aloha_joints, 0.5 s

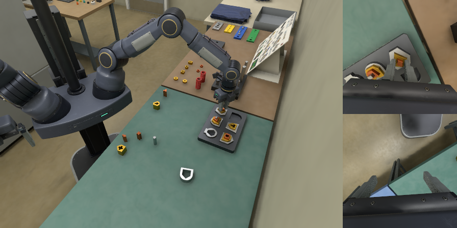R joints -11 1 -11 113 -22 67 9, 352 -272 240, 0 0 -100, 0 100 0, 110. L joints 31 44 -17 67 -3 57 -47, 460 571 57, 0 0 -100, 11 99 0, 20. Torso joints 534. Base. Camera 950 -57 807, -58 38 -72, 55 83 -1
[0.544, 0.768, -0.302, 1.167, -0.059, 0.987, -0.821, 0.18, -0.194, 0.017, -0.195, 1.974, -0.376, 1.177, 0.150, 1.00, 0.534, 0.000, 0.000, 0.000]

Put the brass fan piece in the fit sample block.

[0.468, 0.562, -0.313, 1.470, -0.124, 0.900, -0.844, 0.44, -0.194, 0.016, -0.195, 1.975, -0.376, 1.177, 0.150, 1.00, 0.534, 0.000, 0.000, 0.000]
